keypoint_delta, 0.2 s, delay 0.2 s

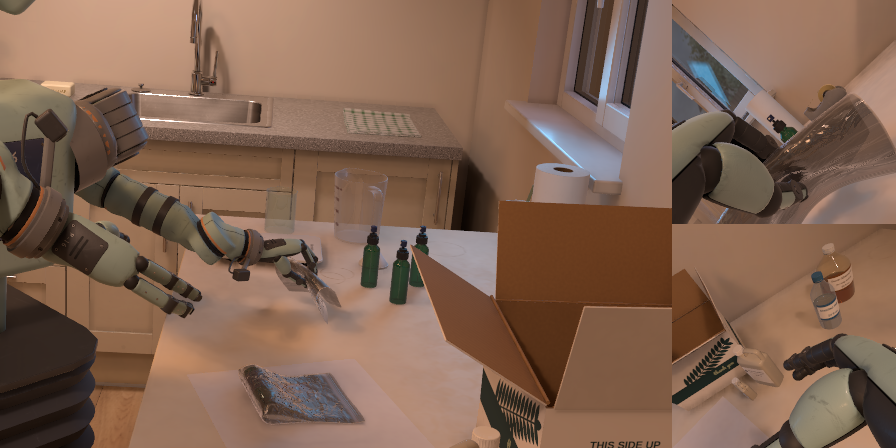R -145 343 909, 40 44 80, 76 34 -56, 81, tips 13 -10 103, 18 89 104, 3 90 105. L 3 648 1722, 54 81 23, -74 59 -32, 0, tips 13 -33 104, 18 -46 106, 4 -46 105. Camera 717, 2 30 95, 100 -8 0

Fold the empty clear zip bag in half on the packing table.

R500500500 L495508497496502499503497502t500500500i500500500m500500500
